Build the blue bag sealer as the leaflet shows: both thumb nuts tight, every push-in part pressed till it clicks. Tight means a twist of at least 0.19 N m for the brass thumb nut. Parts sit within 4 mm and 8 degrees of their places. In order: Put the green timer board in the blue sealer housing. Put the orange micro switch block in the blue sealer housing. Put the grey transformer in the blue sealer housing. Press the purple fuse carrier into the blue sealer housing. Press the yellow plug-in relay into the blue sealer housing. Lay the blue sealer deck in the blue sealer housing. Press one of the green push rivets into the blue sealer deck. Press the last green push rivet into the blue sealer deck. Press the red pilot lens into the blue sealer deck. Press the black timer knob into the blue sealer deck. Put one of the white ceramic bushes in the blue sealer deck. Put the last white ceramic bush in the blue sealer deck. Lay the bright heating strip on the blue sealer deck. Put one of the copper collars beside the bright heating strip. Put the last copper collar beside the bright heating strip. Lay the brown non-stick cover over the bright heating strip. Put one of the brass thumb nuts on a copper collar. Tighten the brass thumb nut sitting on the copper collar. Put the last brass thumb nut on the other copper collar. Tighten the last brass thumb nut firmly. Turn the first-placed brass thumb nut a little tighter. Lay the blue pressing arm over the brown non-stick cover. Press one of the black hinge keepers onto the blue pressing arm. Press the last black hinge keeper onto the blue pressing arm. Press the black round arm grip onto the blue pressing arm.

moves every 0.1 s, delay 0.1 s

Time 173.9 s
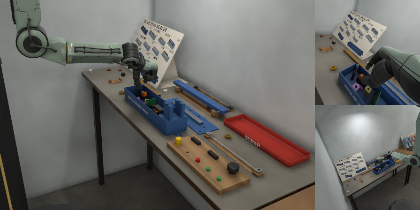C525 R485642603493595531559480578015t520532649i521579650m508552589r487548580e397576531

R499502496495510502500r500500501
R499502496496509502500r501500500
R499502496496509502500
R500503496495510502500
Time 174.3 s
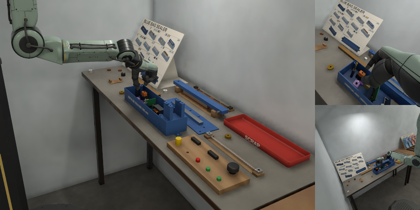C525 R485643601494597525571487569014t520533649i521579650m508552589r486548580e393576530

R500502496495510502500
R500502496495509502500
R500503496496509502500
R500503496496508502500
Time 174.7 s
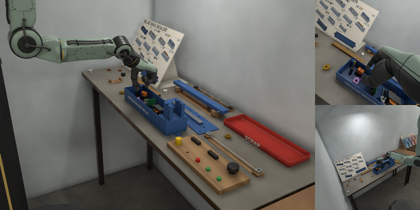C525 R485644599494598519581494558014t520533649i521579650m508552589r487548580e392575529

R499503497496506502500
R500504498497505501500
R500504499498503501500
R500505499499502501500
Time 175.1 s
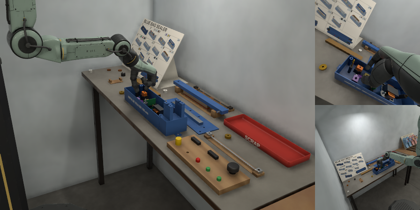C525 R485645598493599514587499550014t520533649i521579650m508552589r487548580e392575528

R500505500500501500500
R500506500
R500505500
R500503500
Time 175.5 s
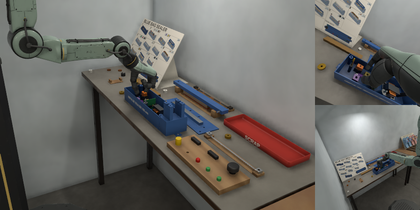C525 R485648597492599514588500548014t520533649i521579650m508553589r487548580e392575528

hold
hold
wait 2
R500502500499499501500t500497500i500503500
R500503500
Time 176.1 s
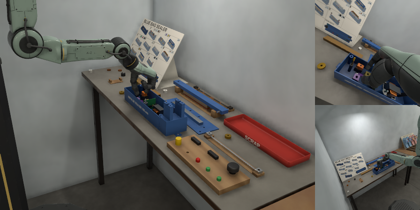C525 R485648597492599514588500548014t520533649i521579650m508553589r487548580e393575528

R500503500499499501500t500498500
R500504500498499501500i499501500
R501504500498499502500
R501504501
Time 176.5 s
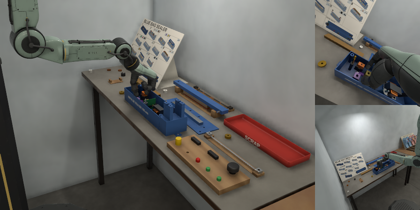C525 R485650597490599511587503550018t520531649i520582650m508553590r487548580e394576529

R500504501499500501500
R499506500
R500507499
R500508499
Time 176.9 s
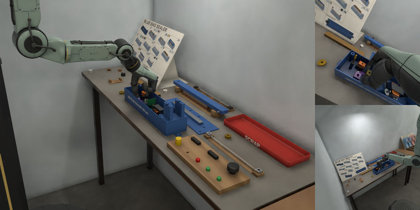C525 R485652598489599510587505550016t520532648i520582650m508553590r487548580e396576530

R499508500
R499509500t499497501
R498510499t499496501
R497512499t499494501
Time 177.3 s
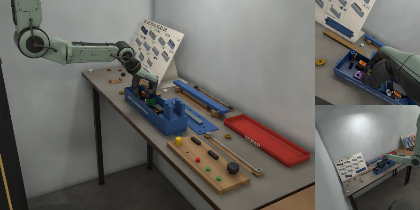C525 R486655598489599510587505550013t520535648i520582650m508553590r487548580e397576531

hold
R496505498t499490501
Rt499489501
Rt499488501i499503500
Rt499487501i499504500
Rt499486501
Rt499485501i499506500
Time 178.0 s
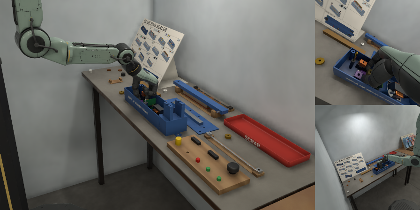C525 R486656598489599510587505550010t520536648i521578649m508552589r487548580e397576531

Rt499484501
Rt499486502i499505501
Rt499485502
Rt500497501i500502501
R494504497t501504499i501495499m500500497r500500497
R494505497t501505499i501494499m500500496r500500496
R495506498t500501500i500496499
R496506499t499496501m500500496r500500496
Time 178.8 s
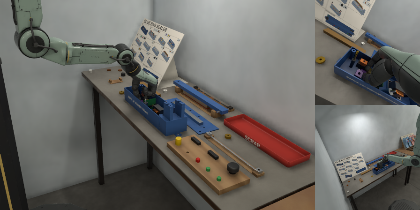C525 R485657598488599510587505550002t521543647i521574649m508552586r487549577e397576531

R497506499t499488502i499505501m500500503r500500504
R497507499t499486503i499505501m500499504
R496507498t499485503
R495508498t499485502m500501503
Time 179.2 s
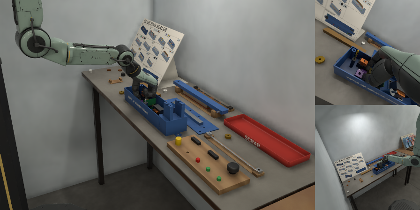C525 R486658598488599510587505550005t520540647i521577650m508551588r487548579e398576531

Rt499484502
Rt499483502i499503501
Rt499482502i499504501
Rt499481502m500503503
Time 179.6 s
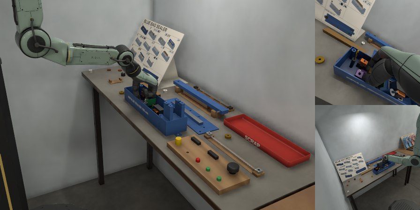C525 R486658598489599510587505550006t519539648i520577650m508551588r487549580e398576531

R494508497500499500500t500480502
Rt500479502i500504500
Rt500477502
Rt499476502m499504504
R500500500500500500500t499475502i499505501
Rt499474502i499506501
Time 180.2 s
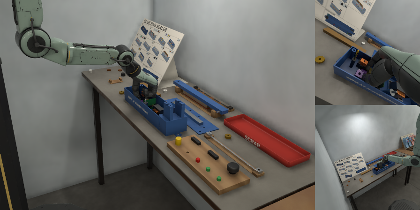C525 R486658598489599509586505550006t520539648i521577650m508551588r487549580e398576531

Rt499473501m499504505
Rt500472501i499507500
Rt499471501m499505506
Rt499470501i498508500
R498500499t500469501m500506506
R496499498500498500500t499468501i497511501
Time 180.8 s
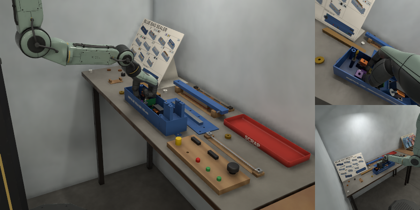C525 R486658598489599510587505549005t520539648i521576649m508550588r487549580e398576531

R496498498t499466501m500506506
R496499498t499465501i498511502m499507506
R496500498500499499500t500464501m499507507
R495503498m499507507
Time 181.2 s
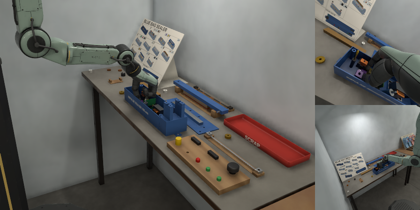C525 R486658598489599509586505550007t520540647i520580650m508552588r487549580e397576531

R495505498m499507507
R495507498m499507507
R495509498
R495511498i498506500
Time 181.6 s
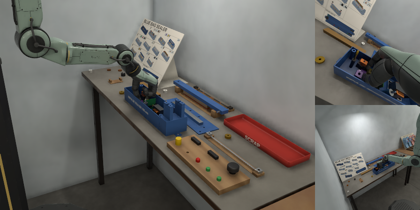C525 R486657598489599509586505550007t521540647i520581651m508552589r487549580e397576531

Rm499508508
R494512498
Rt499463502
Rt499462502i498506500
Rm499509508
Ri499505500
Rt500464501
hold
Rm499509509
R494512497t501465501
R493513497m499510509
R492514497t501464501
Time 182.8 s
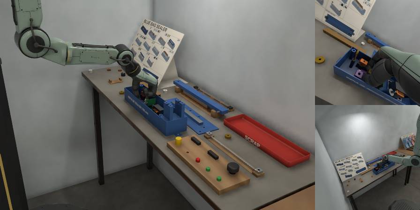C525 R486657598489599510586504550007t520539647i520580650m508552589r487549580e397576531

R492515497
R493516497
R493518497
Ri498504501
Rm499510509
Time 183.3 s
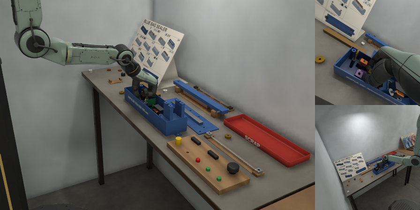C525 R486657598489599509586504550006t521541647i520580650m508552589r487549580e398576531

hold
R492518497
Ri499502500
Rm500511510
hold
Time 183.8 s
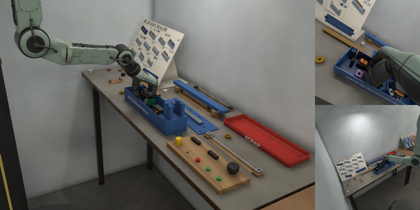C525 R486657598489599509587505550007t521541647i520581651m507552589r487549580e398576531

Ri499501500
hold
R494516496i499500499
R495512497t502462502
R497508498i499500499
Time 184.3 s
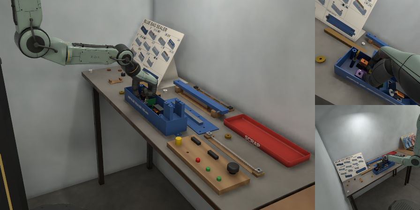C525 R486657598490599509586504551007t520541647i520581650m509552589r487549580e398576531

R498504499t503462502
R499499499i499501500
R500493499t504463501m498512510
R498491499
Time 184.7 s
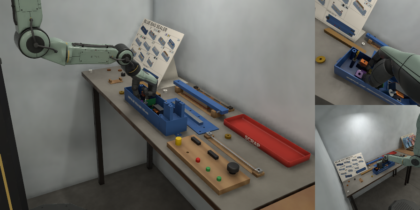C525 R486656598491599509586503551012t521536648i520579649m509555592r487548580e397576531

R495488498m500496496
R493489497t501481500i498505501m500492493
R494490497t500486501i499502501m500492493
R495493497t499489501i500499500
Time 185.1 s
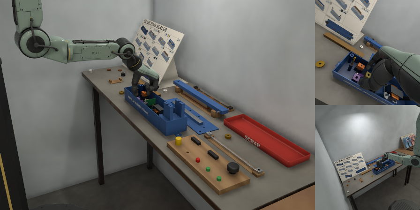C525 R487651599489599509586504551030t524521648i520580650m508559595r487549580e397576531

R496496498t496491501
Rt495494501m500498499
R498501499t494496501
Rt494500501
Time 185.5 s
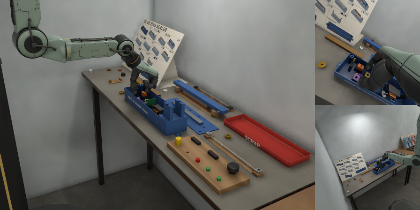C525 R486648598489599510586504551028t523520649i520579650m507555592r487549580e396576530

Rt493502500m500499498
Rt495503500
Rt496504500
Rt498505500m500499499
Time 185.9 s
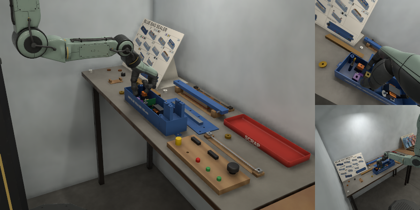C525 R485648598489599509586505551023t517524650i520579650m507553590r487549580e395576530

Rt501506500
Rt503505499i500502500
R501492500t503500499i499505500
R502481501500501499500t503495499i499508500
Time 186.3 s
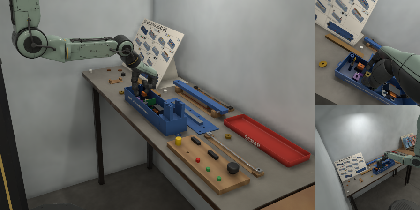C525 R485648598489599509586505551017t517530649i520579650m508553589r487549580e395576530

R503481501500501498500t501491500i499511500
R504491502501501498500t501489500i500511500
R505498502501502498500t500488500i500511500
R505500502501502497500t500488500i499511500
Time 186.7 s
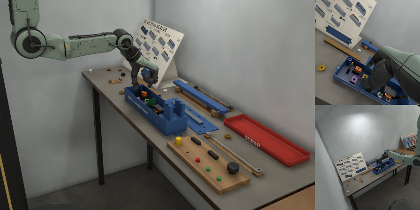C525 R487642598491599510587502550030t519523649i520591650m508553589r487549580e395576529

R505500502500501497500t500488500i500511500
R505500502500501497500t500489500i500511500
R505499502501502497500t500489500i500511500
R505500502501502498500t500489500i500511500
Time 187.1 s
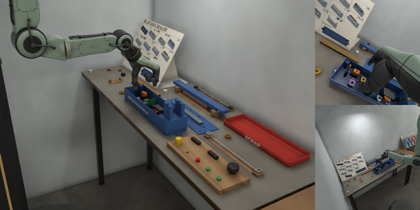C525 R489642599496599511588498548051t519508649i520604650m508552589r487549580e395576529

R505500502501502498500t500488500i500511500
R505500502500501497500t500489499i500511499
R505500502500501497500t500490498i500510498
R505499503501502497500
